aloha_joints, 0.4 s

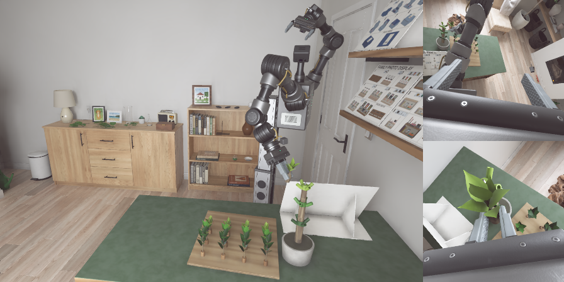R joints 14 125 -116 111 48 5 -74, 127 -730 1168, 60 -23 -77, -38 -92 -2, 21. L joints 154 -6 -38 76 -58 44 158, 29 -175 1772, -32 -74 -59, -93 13 35, 110. Torso joints 930. Base. Camera 248 -1785 1627, -39 87 -29, 91 41 1
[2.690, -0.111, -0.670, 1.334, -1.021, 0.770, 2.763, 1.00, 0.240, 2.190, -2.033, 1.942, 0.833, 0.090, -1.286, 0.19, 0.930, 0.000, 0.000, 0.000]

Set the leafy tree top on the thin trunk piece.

[2.691, -0.111, -0.670, 1.333, -1.021, 0.770, 2.763, 1.00, 0.365, 2.125, -1.996, 1.665, 0.992, 0.421, -1.352, 0.00, 0.930, 0.000, 0.000, 0.000]
